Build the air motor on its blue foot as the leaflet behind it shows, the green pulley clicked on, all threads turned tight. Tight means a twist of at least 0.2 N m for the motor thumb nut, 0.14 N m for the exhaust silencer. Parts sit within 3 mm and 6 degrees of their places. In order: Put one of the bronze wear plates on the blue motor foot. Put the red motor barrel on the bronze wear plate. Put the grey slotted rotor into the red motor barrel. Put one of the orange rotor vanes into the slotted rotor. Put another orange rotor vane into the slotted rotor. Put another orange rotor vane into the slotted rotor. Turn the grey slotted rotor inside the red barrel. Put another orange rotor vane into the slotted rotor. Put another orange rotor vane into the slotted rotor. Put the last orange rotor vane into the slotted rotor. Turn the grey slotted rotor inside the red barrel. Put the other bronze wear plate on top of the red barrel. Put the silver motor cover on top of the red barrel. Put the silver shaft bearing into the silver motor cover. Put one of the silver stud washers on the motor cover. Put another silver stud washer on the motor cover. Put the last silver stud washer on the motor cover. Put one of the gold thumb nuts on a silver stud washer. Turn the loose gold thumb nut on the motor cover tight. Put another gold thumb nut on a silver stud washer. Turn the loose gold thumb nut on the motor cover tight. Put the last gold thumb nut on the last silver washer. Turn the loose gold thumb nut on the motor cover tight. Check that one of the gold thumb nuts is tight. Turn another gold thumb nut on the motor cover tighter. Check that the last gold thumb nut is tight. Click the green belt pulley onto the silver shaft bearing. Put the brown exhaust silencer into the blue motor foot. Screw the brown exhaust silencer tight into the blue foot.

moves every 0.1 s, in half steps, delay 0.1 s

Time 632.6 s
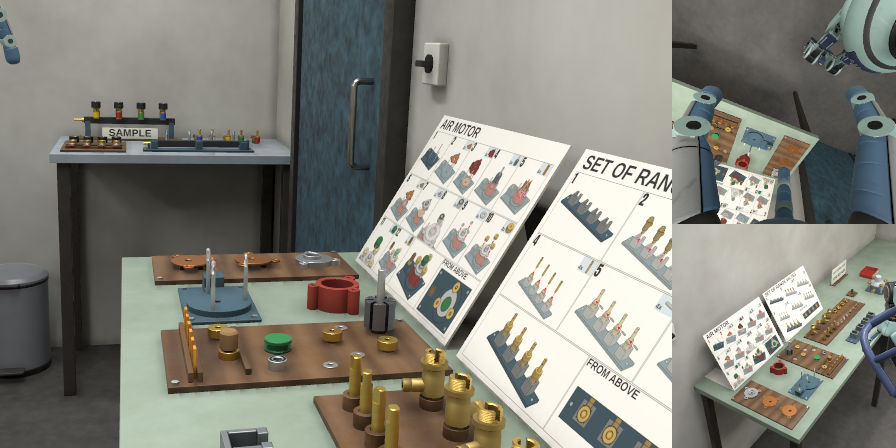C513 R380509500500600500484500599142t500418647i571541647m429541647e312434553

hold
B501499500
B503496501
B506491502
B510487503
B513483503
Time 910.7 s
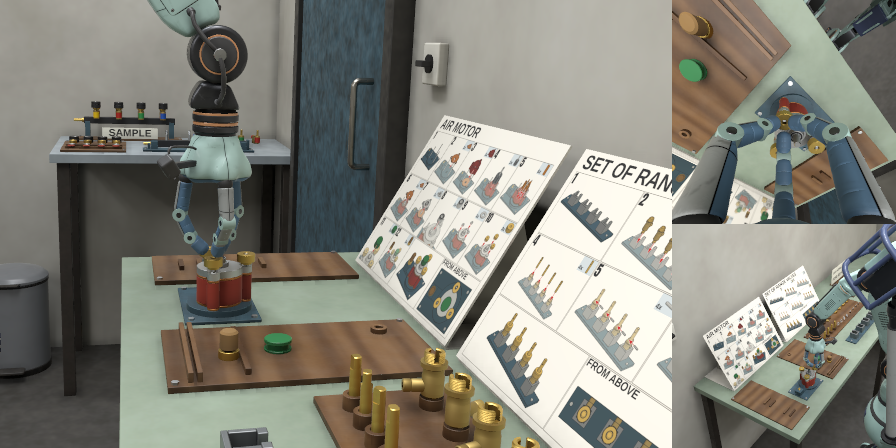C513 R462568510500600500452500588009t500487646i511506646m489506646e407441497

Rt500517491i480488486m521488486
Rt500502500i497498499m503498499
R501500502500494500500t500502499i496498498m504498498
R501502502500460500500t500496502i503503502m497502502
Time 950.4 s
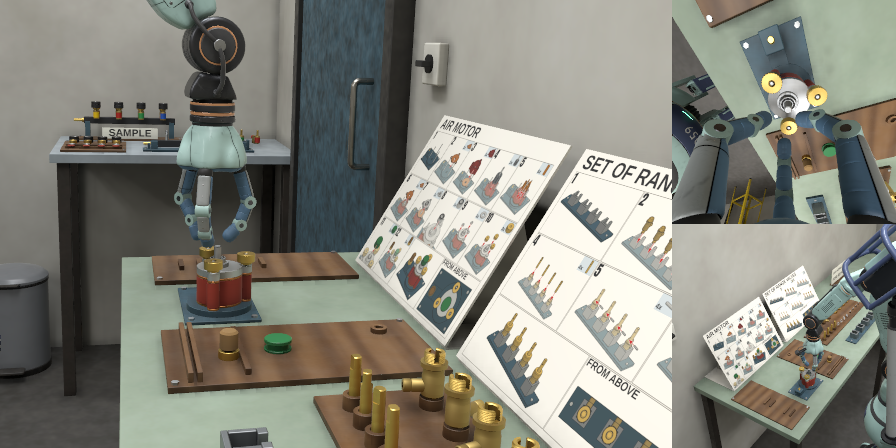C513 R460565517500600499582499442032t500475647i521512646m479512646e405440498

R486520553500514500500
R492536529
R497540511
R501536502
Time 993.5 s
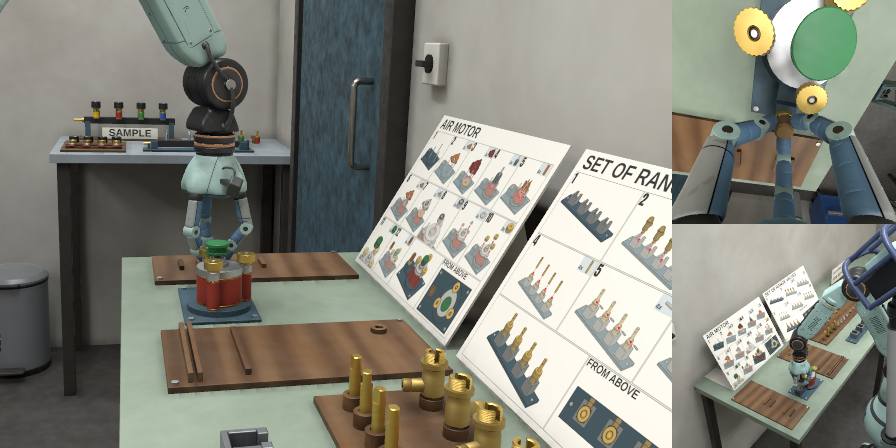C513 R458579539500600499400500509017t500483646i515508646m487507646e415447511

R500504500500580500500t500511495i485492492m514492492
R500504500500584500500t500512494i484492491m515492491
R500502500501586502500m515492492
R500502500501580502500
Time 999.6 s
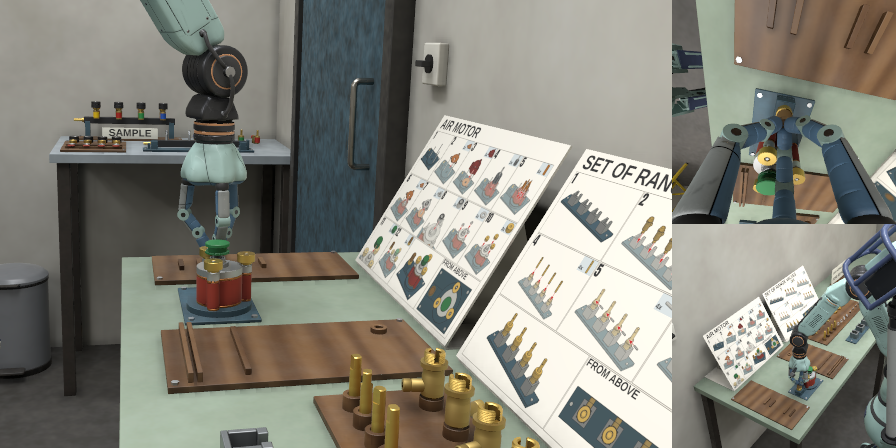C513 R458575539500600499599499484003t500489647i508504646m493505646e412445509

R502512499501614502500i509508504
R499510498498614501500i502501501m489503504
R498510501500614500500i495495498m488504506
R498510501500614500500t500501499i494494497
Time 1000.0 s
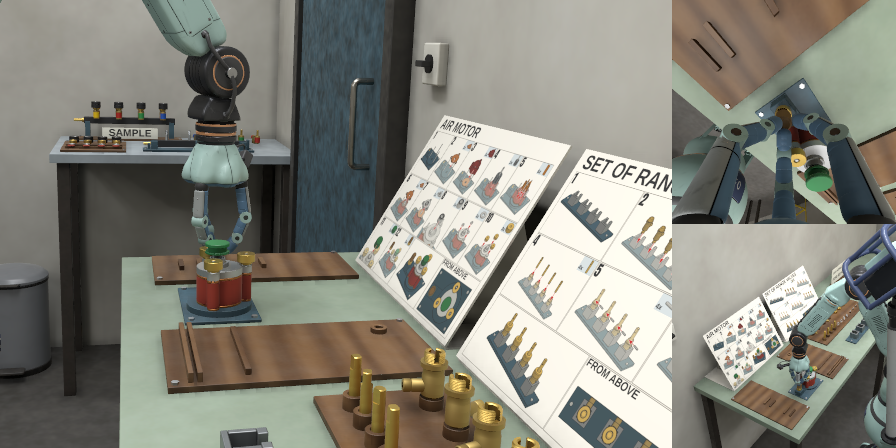C513 R459575539500600499553500415010t500489647i515511650m492505645e413445509

R497510499500614500500
R498510501500614500500m488504506
R498510501500614500500i499499499m487505506
R498510501500616500500
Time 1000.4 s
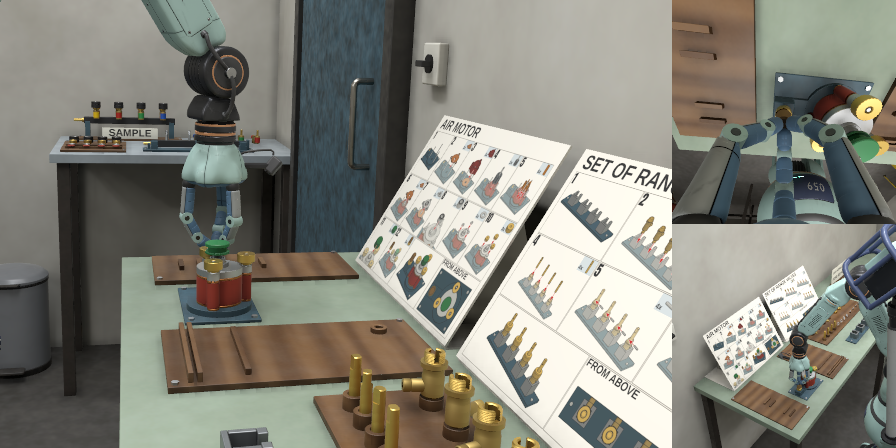C513 R459575539500600500472500404004t500490646i510506647m493505646e413445509

R498510501500588500500m486504506
R498510501500546500500
Rm485505506
hold
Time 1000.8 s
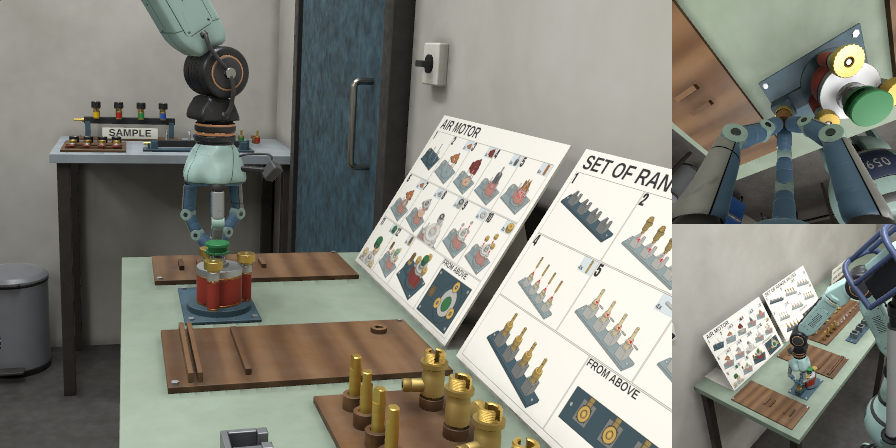C513 R458575539500600500429500430004t500490646i509505646m493505646e413445509

Rm484505506
R500506500
R500498500m483505507
R499496503500476500500
R499498503500430500500m496502502
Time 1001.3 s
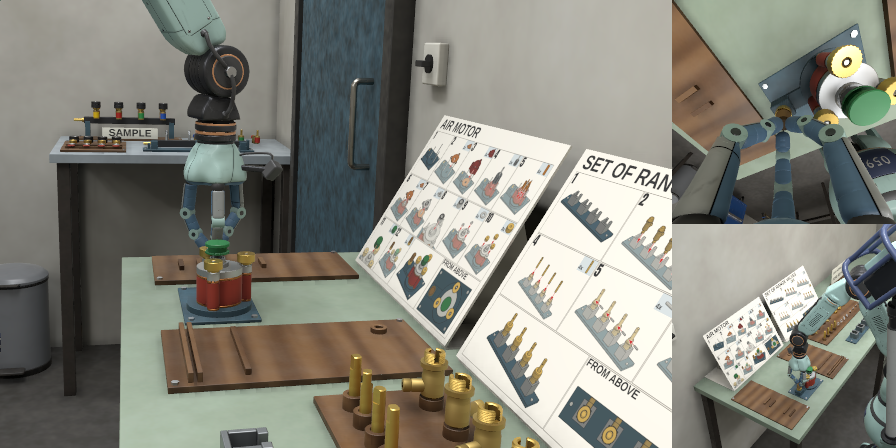C513 R459574539500600500430500428011t500490646i509505646m481508651e412445509

R500498500500400500500m510497496
R500500500500390500500m512496495
R500500500500388500500m509497496
R500500500500388500500
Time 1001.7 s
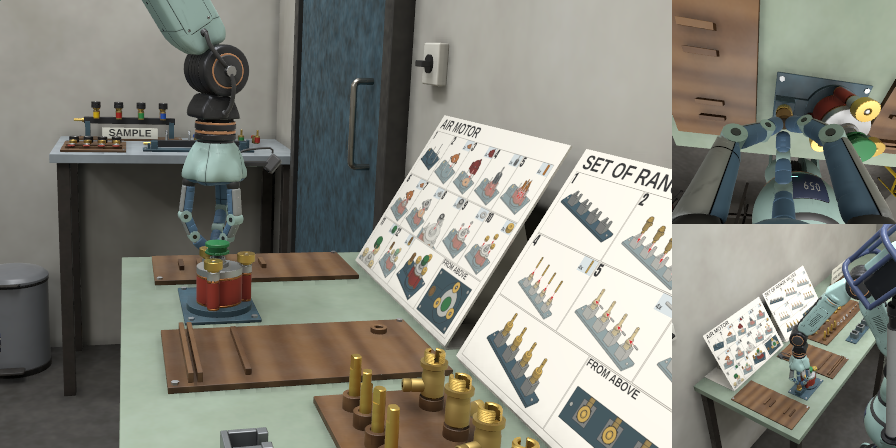C513 R458574539500600500497500400007t500490646i509505646m488506648e412445509

R500500500500388500500
R500500500500388500500
R500500500501388502500
R500500500501386502500
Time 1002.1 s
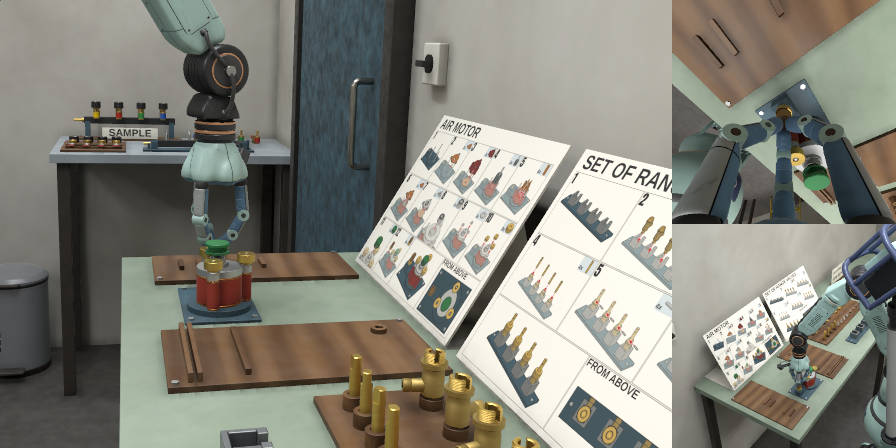C513 R458574539500600499573500431005t500490646i509505646m490505647e412445509

R500500500500388500500
R500500500500388500500
R500500500500388500500
R500500500500390500500
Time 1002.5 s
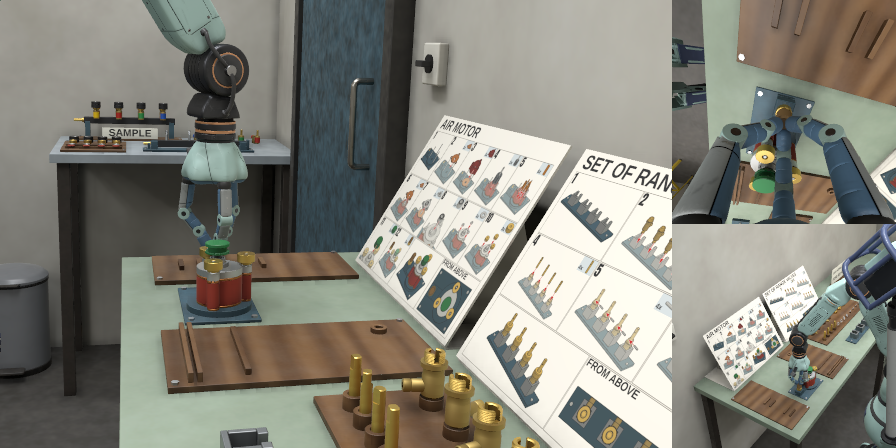C513 R458574539500600499600500510005t500490646i509505646m490505647e412445509

R499500498500390500500
R499500498500390500500
R500500500500390500500
R501502502500386500500
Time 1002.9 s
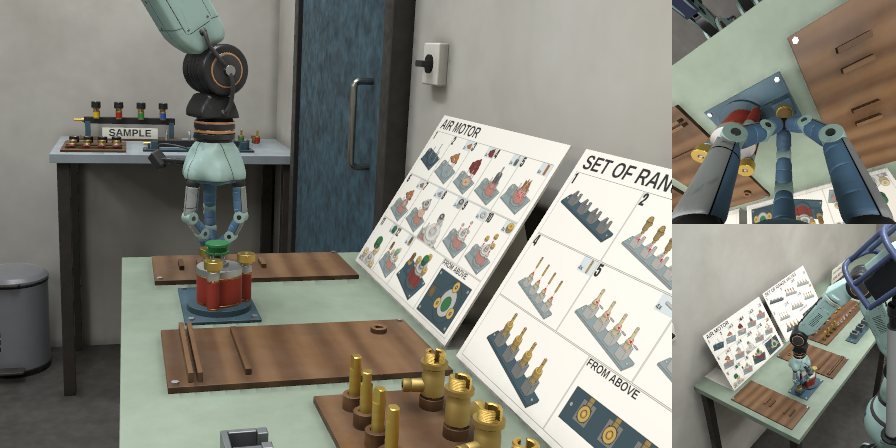C513 R458574539500600500560500580005t500490646i509505646m490505647e412445509

R500502500500386500500
R500500500500388500500
R500500500500386500500
R500500500500386500500
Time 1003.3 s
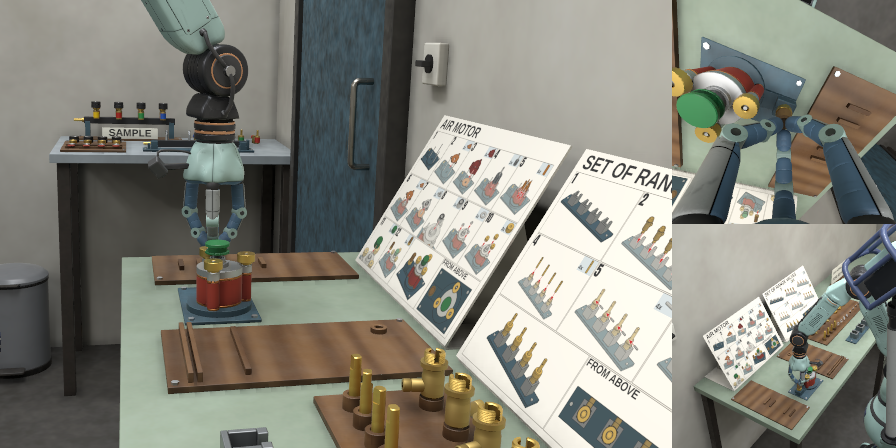C513 R458574539500600500480500598005t500490646i509505646m490505647e412445509

R500500500500388500500
R500500500500390500500
R500500500500388500500
R500500500500390500500
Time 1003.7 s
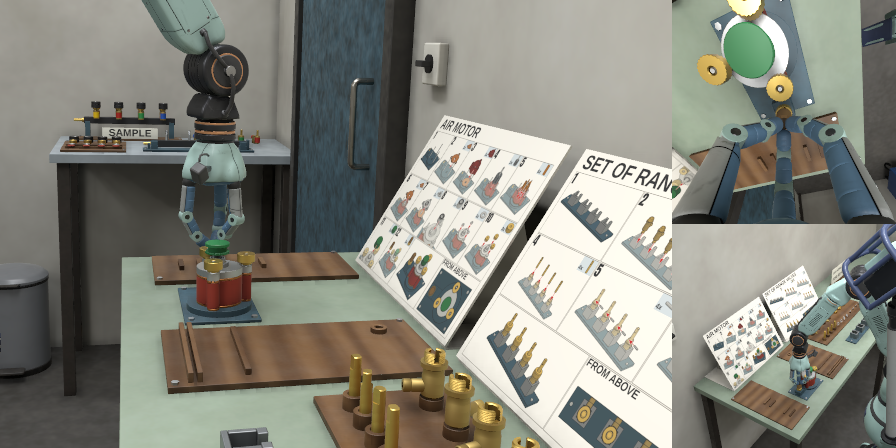C513 R458574539500600500413500549005t500490646i509505646m490505647e412445509

R500500500500388500500
R500500500500388500500
R500504500500412500500
R500510500500456500500
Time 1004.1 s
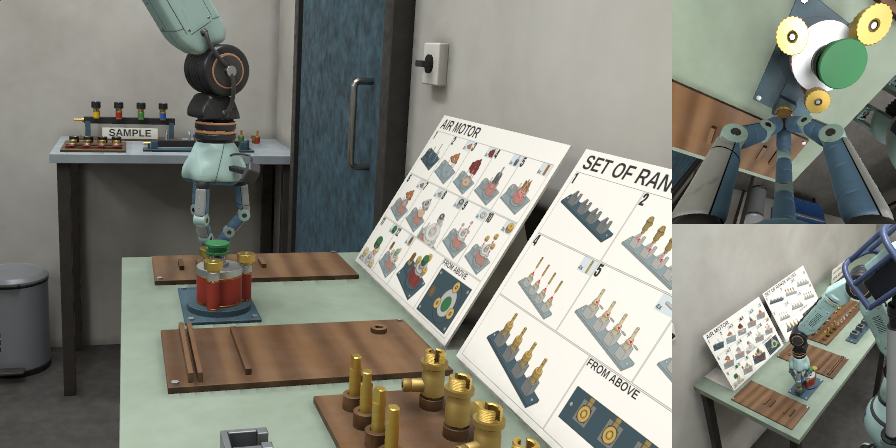C513 R458574539500600500405500470005t500490646i509505646m490505647e412445509

R500510500502514499500
R500508500502570499500
R500508500500602500500
R501508502500614500500i498502501
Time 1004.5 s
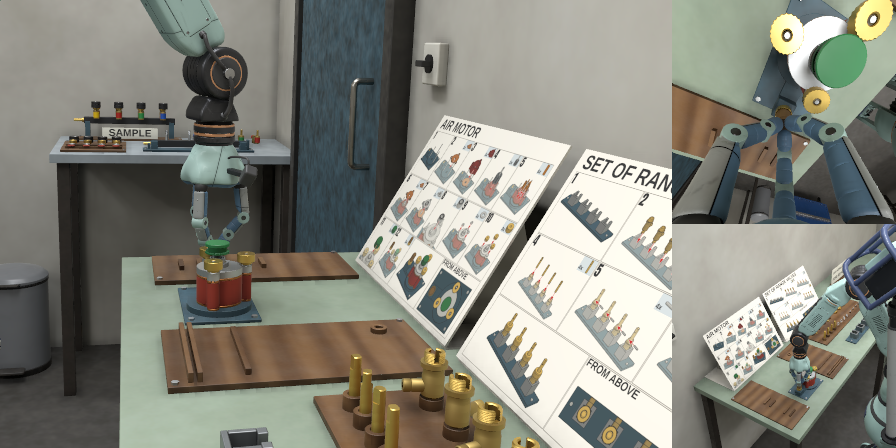C513 R458575539500600500400500492006t500490646i510504646m491506646e413445509

R501508502500616500500t500499501
R502506499500614500500m501498500
R503508501500614500500
R501508502500616500500i498503501
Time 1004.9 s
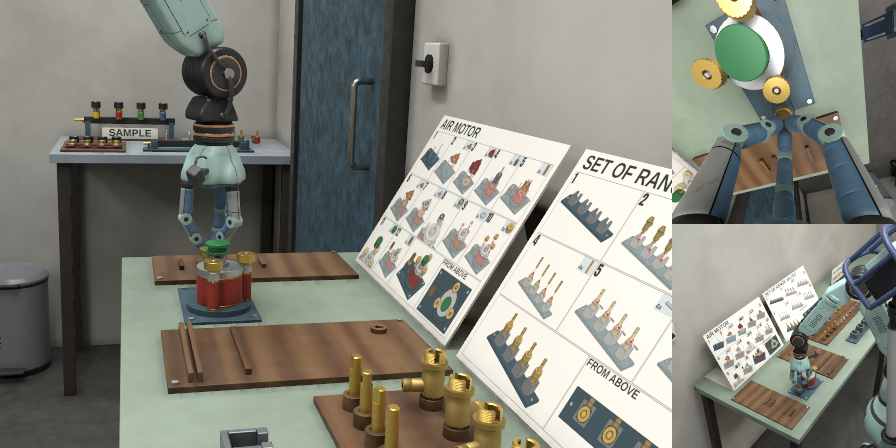C513 R458575539500600500427500569006t500490646i510504647m490507647e412445509

R502508499500616500500i497502500
R502508499500614500500m501497500
R500508500498616501500i497501499
R500508500499614503500m501496499
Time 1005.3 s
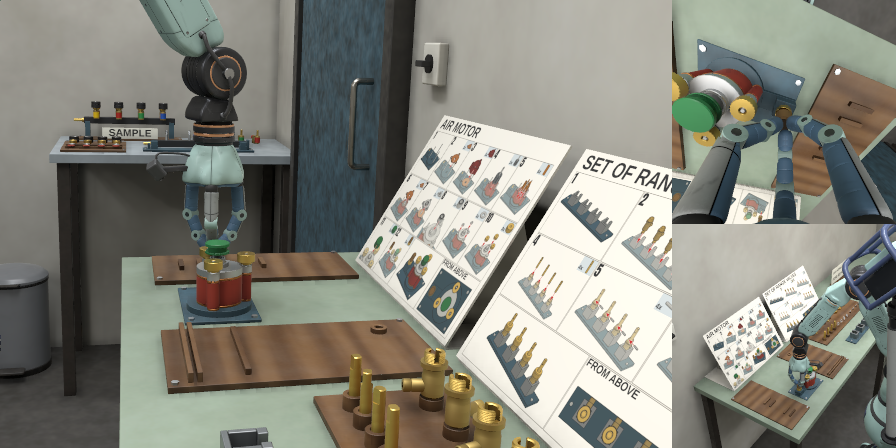C513 R458575539501600500504500600006t500490647i510506648m491507647e412445509

R501508497501614502500i497500498
R499508498500614500500m501496499
R499508498500616500500i497499498
R499508498500616500500
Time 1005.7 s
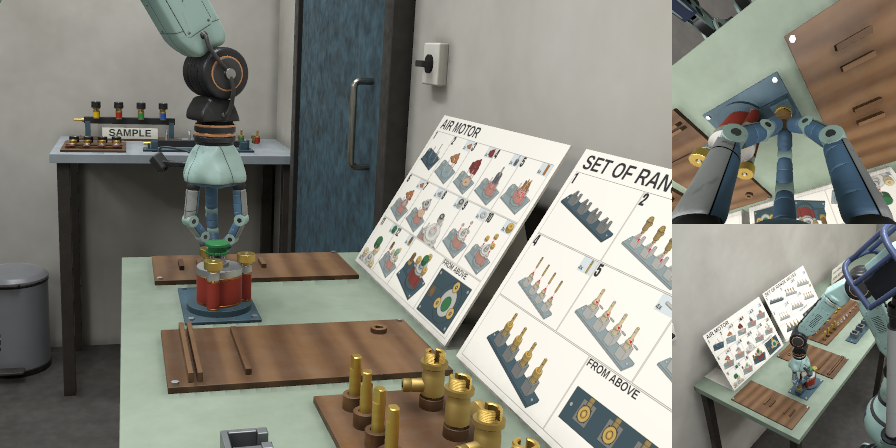C513 R459575539501600500577500563006t500490647i509507647m491506647e413445510

R499508498500616500500i498498499m501495499
R497508499501616502500
R497508499501616502500i498497499
R497508499498616501500
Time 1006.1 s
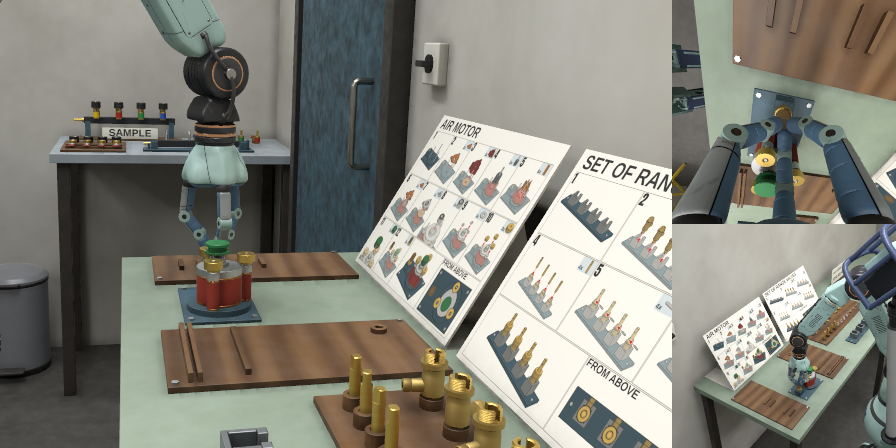C513 R459575539500600500599500484006t500490647i509507647m491506647e413445509

R498508501498614501500m501494499
R498508501500614500500
R498508501500616500500i498496498m501494498
R498508501500614500500
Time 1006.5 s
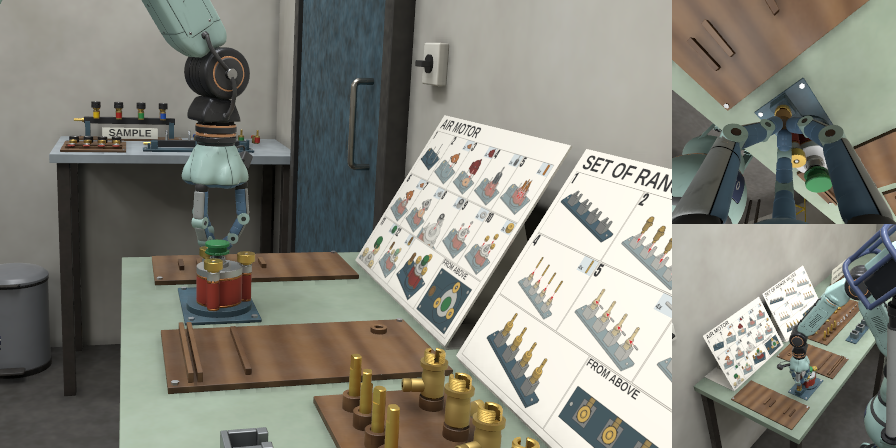C513 R459575539500600499553499415006t500489647i509507647m491506647e413446510

R498508501500614500500
R499508503500614500500i498496498
R499508503500616500500
R501508502500616500500m502496498
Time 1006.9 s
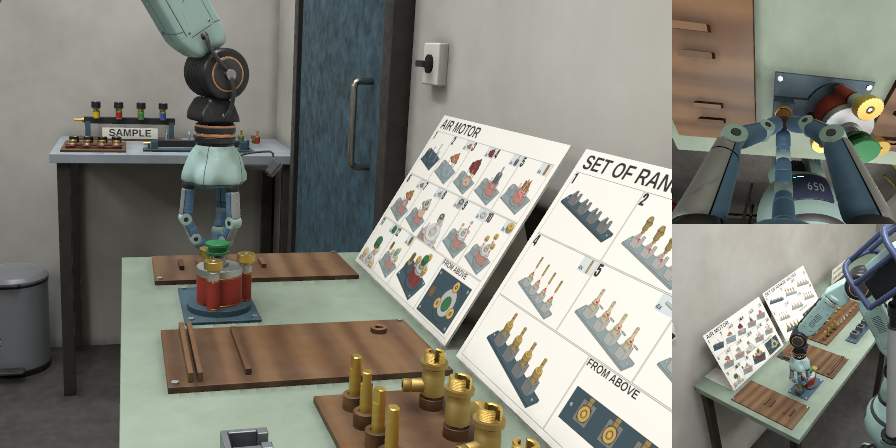C513 R458575539499600500472500404006t500490647i510506647m490505647e413446509

R501508502500588500500i498496498
R501508502500542500500
R501506502500514500500i497495499
Rm502497499
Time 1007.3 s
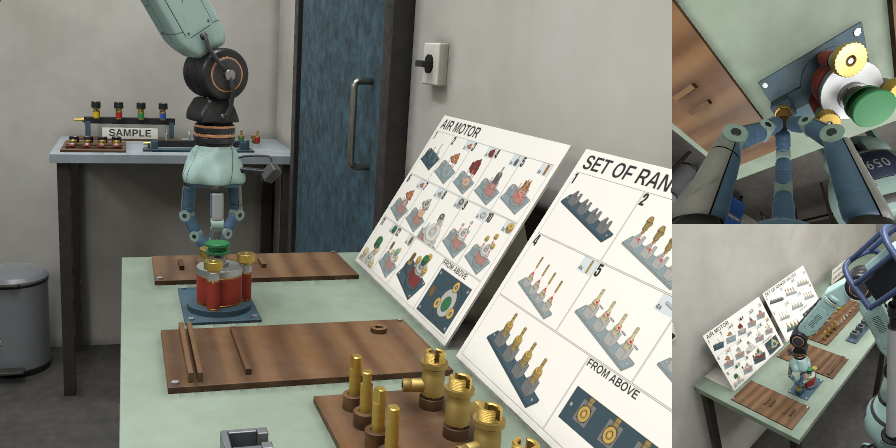C513 R458575539500600500429500429006t500490646i510506646m490504646e413446509

Rt500499501
R503504501m503498499
R503498501t500499500m503499499
R502494503500476500500i497496498
R501496502500432500500i497497498m502500499
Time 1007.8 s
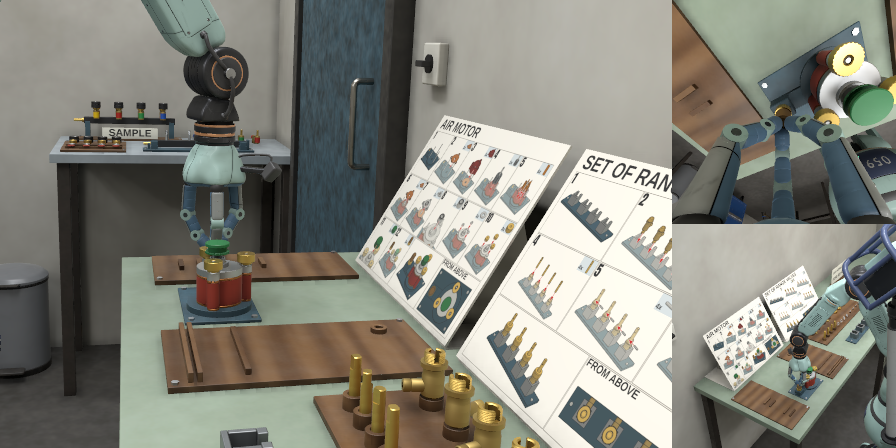C513 R458575539499600500430500428004t500489647i509503647m492502646e413445509

R500498500500400500500t500501500i500501500m499502501
R500500500500388500500i501503501m499503501
R500500500500388500500
R500500500500390500500
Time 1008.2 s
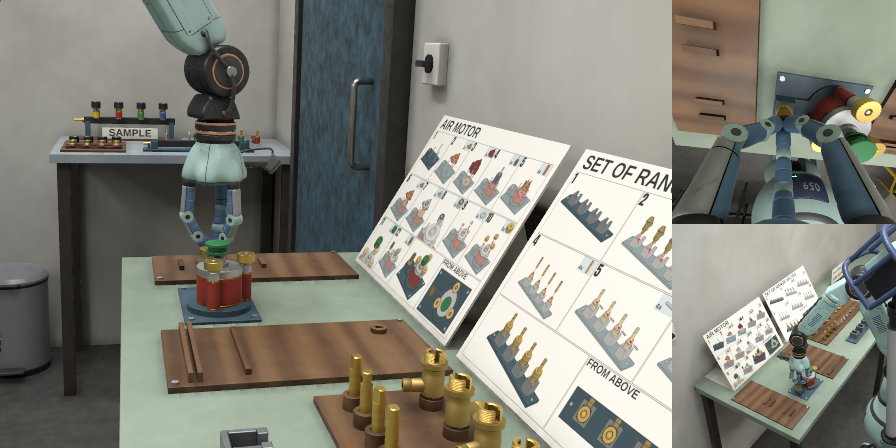C513 R458574539500600499497499400003t500489647i508504646m492504646e412445509

R500500500500388500500i501501500m499501500
R500500500501388502500
R500500500501390502500
R500500500500388500500
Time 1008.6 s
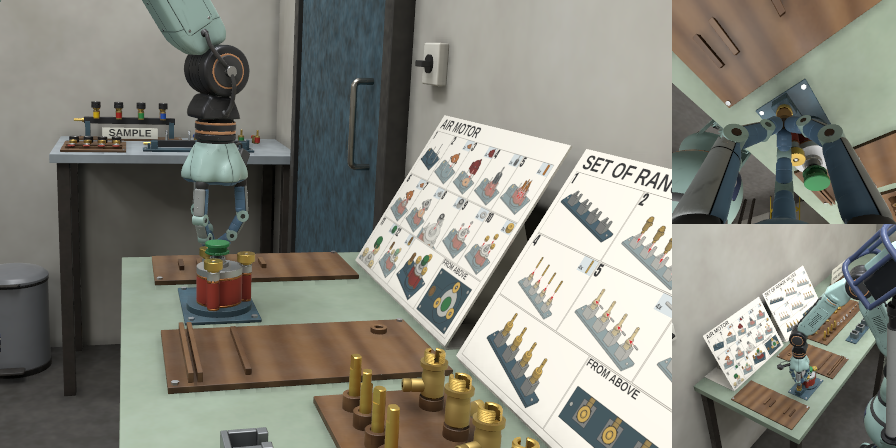C513 R458574539499600499573500432005t500490647i509505646m491505646e412445509

R500500500500388500500
R500500500500388500500
R500500500500388500500
R500500500500386500500
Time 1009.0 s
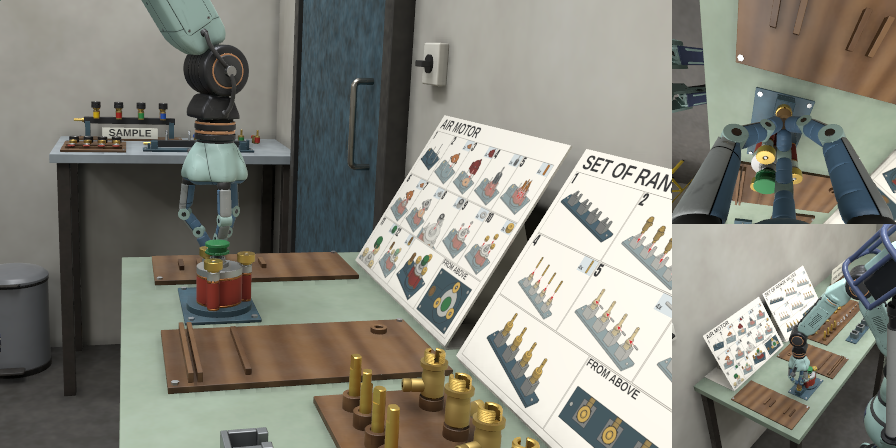C513 R458574539500600499600500508005t500490647i509505646m491505646e412445509

R500500500500386500500
R499500498500388500500
R500500500500388500500
R500502500500388500500
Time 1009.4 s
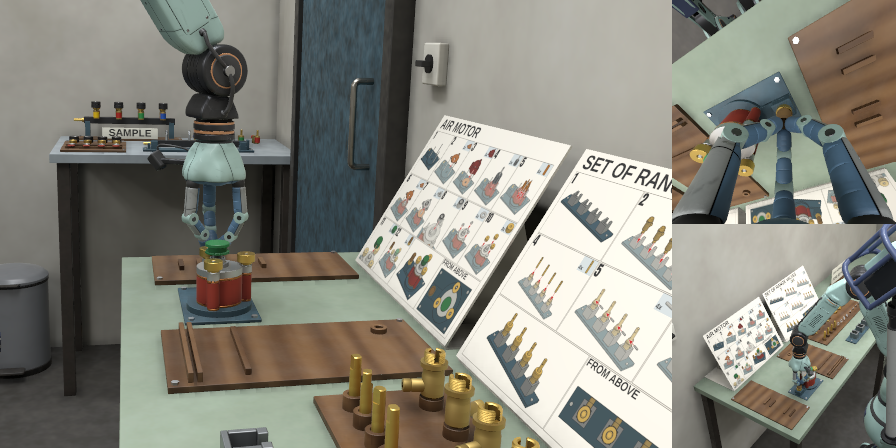C513 R458574539501600499560500580005t500490647i509505646m491505646e412445509

R500502500500388500500
R500500500500388500500
R500500500500388500500
R500500500500388500500
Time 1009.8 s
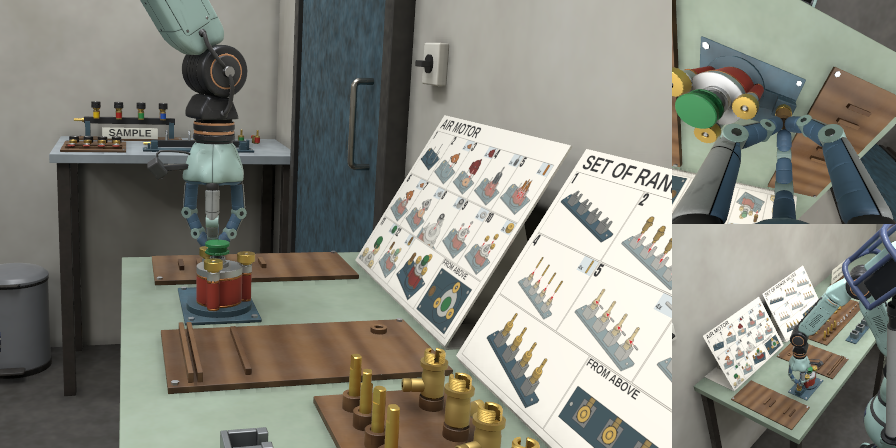C513 R458574539500600500480500598005t500490647i509505646m491505646e412445509

R500500500500386500500
R500500500500388500500
R500500500500388500500
R500500500500390500500
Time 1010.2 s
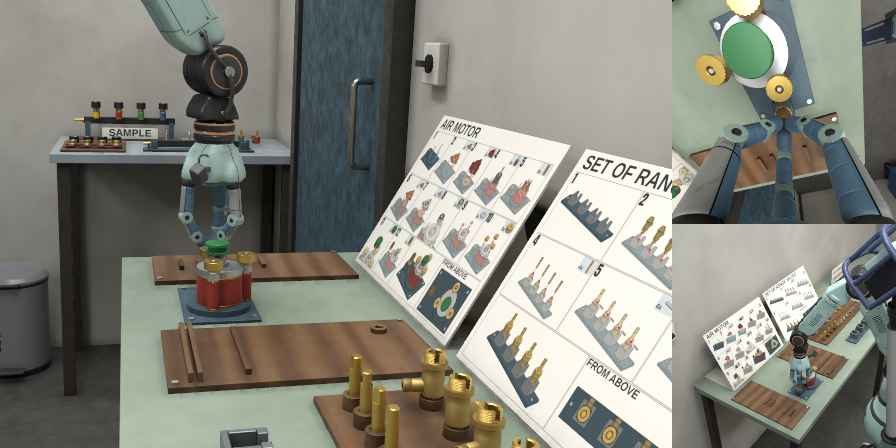C513 R458574539500600500413500549005t500490647i509505646m491505646e412445509

R500500500500386500500
R500500500500388500500
R500504500500414500500
R500510500500458500500
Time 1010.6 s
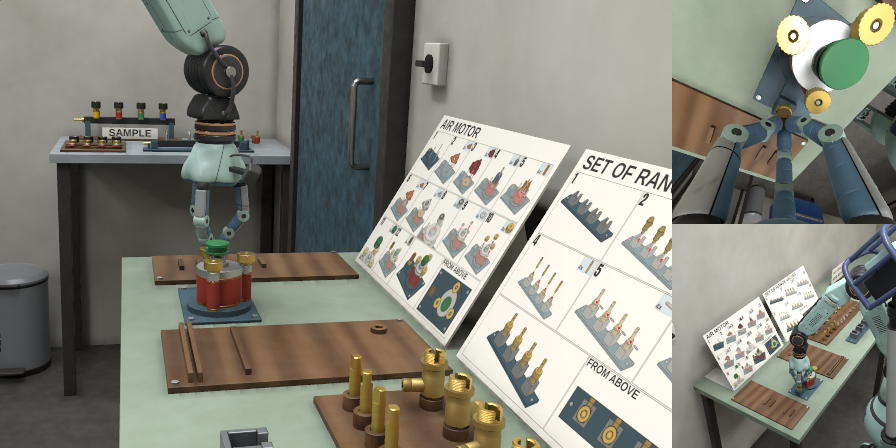C513 R458574539500600500405500470005t500490647i509505646m491505646e412445509

R500510500500514500500
R500508500500570500500
R501508502500604500500
R501506502500614500500
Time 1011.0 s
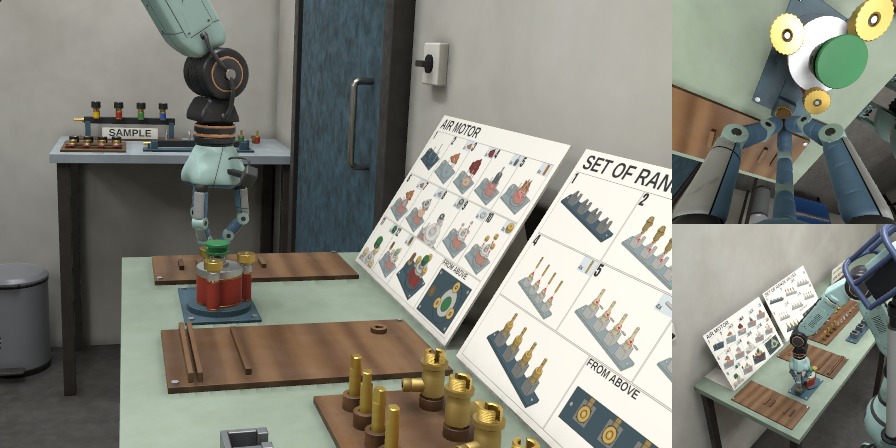C513 R458575539500600500400500492005t500490647i510504646m491506646e413445509

R500506500500614500500i499501501m500498501
R500506500500616500500i499502501
R500506500500616500500
R502508499500616500500i498502500
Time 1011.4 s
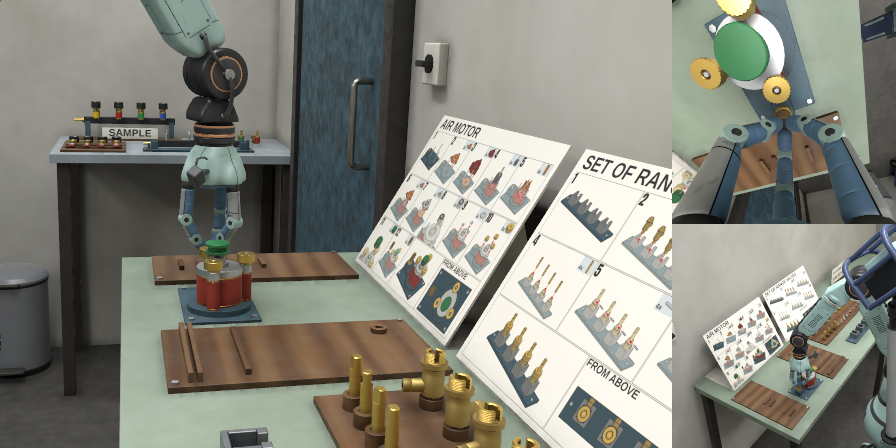C513 R458575539500600500428500569006t500490647i510505647m491506647e413445509

R500508500498616501500m500498500
R500508500498616501500
R500508500500616500500t500499499m500497499
R499506498500614500500i497501499
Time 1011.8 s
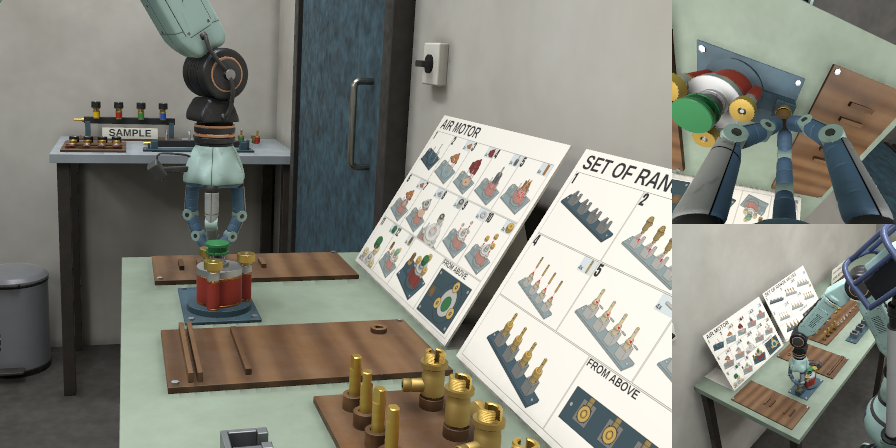C513 R458575539500600500505500600006t500490647i510506647m491506647e413445510

R499506498498612501500
R501506497498616501500m501497499
R501506497500616500500i497499499m502497499
R499506498500616500500t500504498i493496496m507495496
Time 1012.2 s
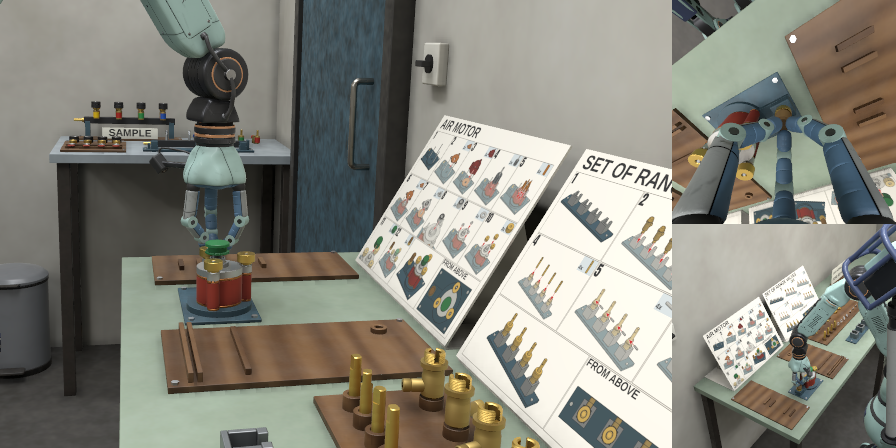C513 R459576539500600499577500563007t500489646i510506647m490506647e413446510

R499506498501616502500i492496496m508495496
R499506498501614502500i492496496
R497506499500616500500
R497506499498614501500m507495496
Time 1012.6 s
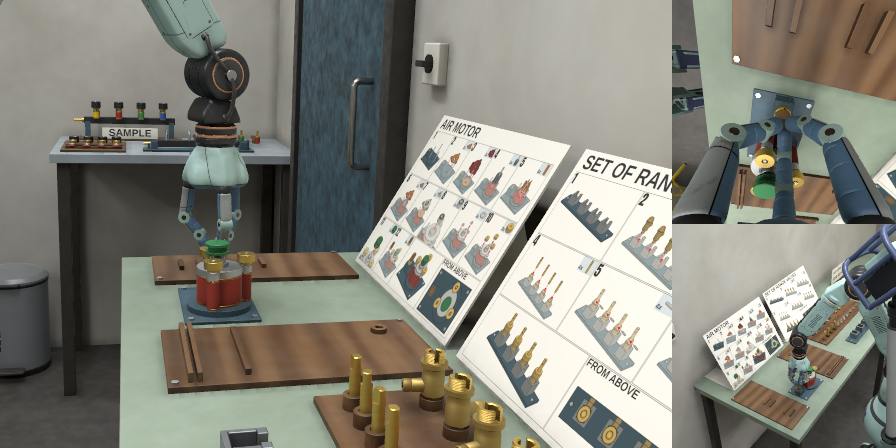C513 R459576539500600500599500484006t500490645i510504647m490506647e413446510

R497506499499614503500
R497506499500614500500
R497506502500616500500
R497506502500614500500
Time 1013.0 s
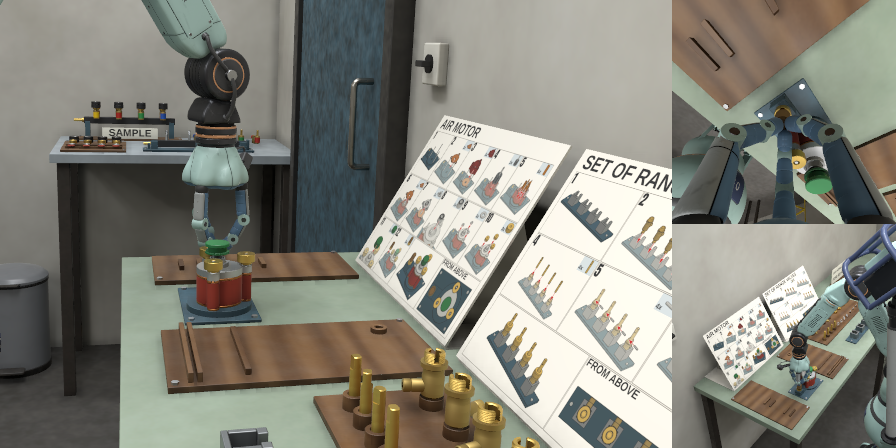C513 R459576539500600499553500415005t500490645i510504647m491507647e413446510

R498506501500614500500
R498506501500614500500
R499506503500616500500
R499506503500614500500
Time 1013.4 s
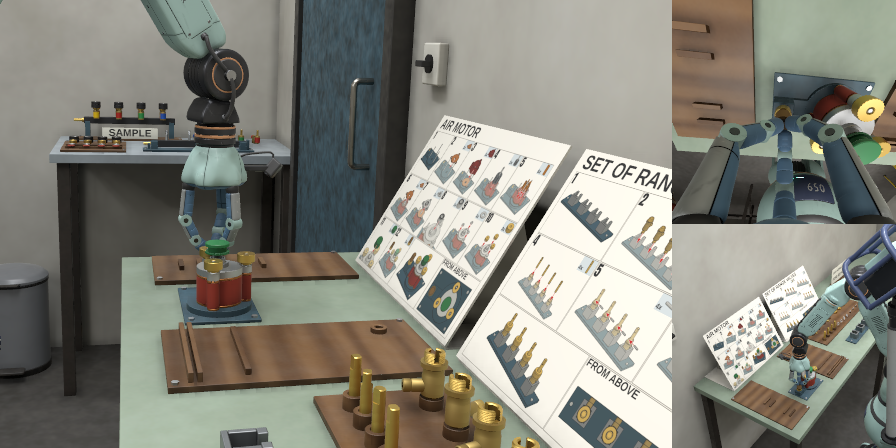C513 R458576539500600500472500404005t500491645i510504647m491507647e413446510

R499506503500590500500
R499506503500546500500
hold
hold
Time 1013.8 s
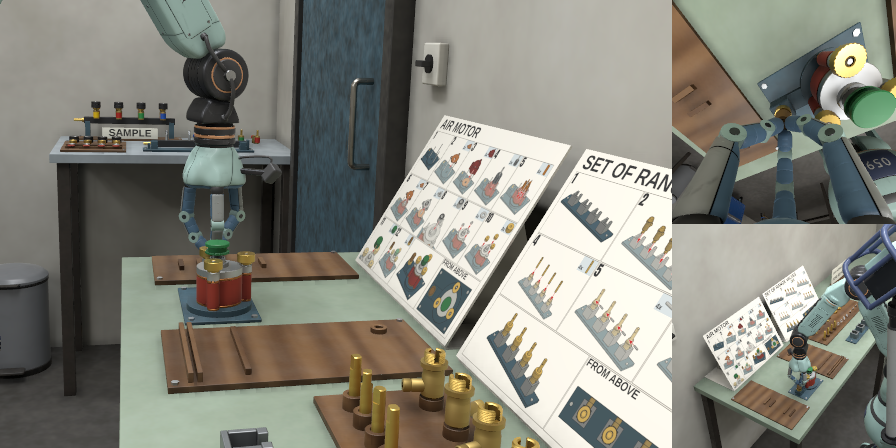C513 R458576539500600500429500430005t500491645i510504647m491507647e413446510

R501498502
R501492502502494499500
R502494503502454499500
R500498500500410500500t500502499m505497497
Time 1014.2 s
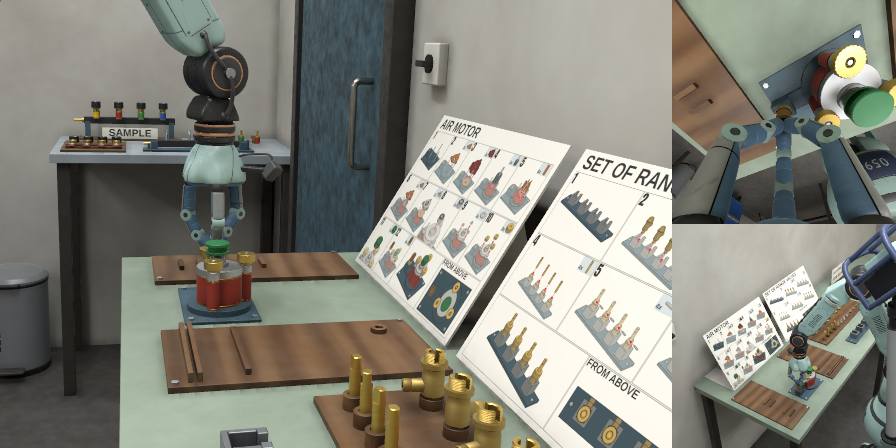C513 R458575539500600500434500425000t500492644i507503645m493504645e412445509

R500500500500390500500t500503499i493497496m506497497
R500500500500386500500t500504498i492496495m507496496
R500500500500384500500t500505498i491496494m508496495
R500500500500384500500t500498502i503502501m497502502
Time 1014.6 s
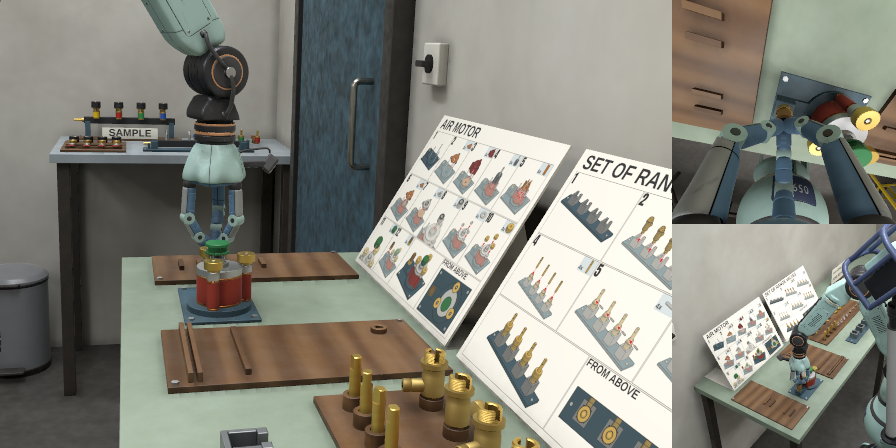C513 R458575539500600500509500400000t500492644i506503645m494503645e412445509

R500500500500384500500
R500500500500382500500t500498502
R500500500500386500500i501501501
R500500500500384500500
